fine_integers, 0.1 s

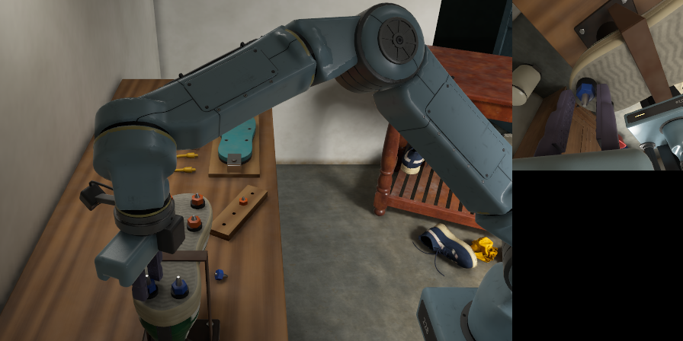R 620 95 207, 1 0 -100, -35 -94 0, 26. Camera 491 570 681, 0 -83 -55, -100 0 1
61965,9452,20731,-30910,5520,-111,2564

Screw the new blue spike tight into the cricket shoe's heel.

62170,9349,20731,-31255,2941,-108,2564
